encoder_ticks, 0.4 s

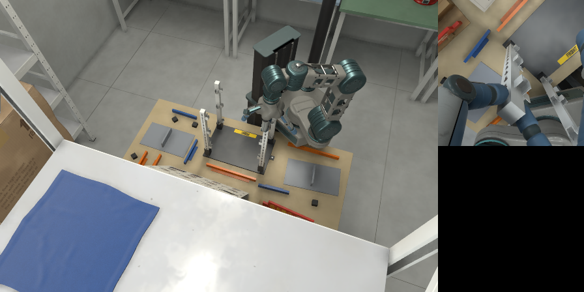R joints 22 95 -14 98 -2 96 125, 104 -290 386, 0 0 -100, -51 86 0, 13, tips 0 -17 156, 97 0 156, 0 16 157, -109 0 151. Torso joints 588. Base. Camera 626 -888 1481, -44 30 -85, 62 78 -4
2295,3124,1891,3164,2024,3136,3474,13,0,-17,156,97,0,156,0,16,157,-109,0,151,588,0,0,2048

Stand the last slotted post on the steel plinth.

2299,3138,1877,3240,1982,3074,3498,0,0,2,146,97,0,156,0,-14,137,-109,0,150,589,0,0,2048
